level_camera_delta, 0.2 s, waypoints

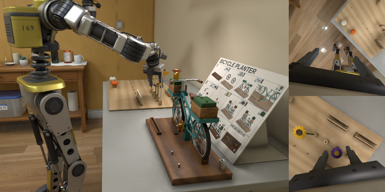R 68 317 1206, 16 96 22, 82 -1 -58, 57. L -341 23 1468, 0 100 0, 65 0 -76, 110. Base. Camera 404, 0 30 95, 100 -1 0

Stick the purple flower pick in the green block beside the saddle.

R500500500500500500460 B500500500
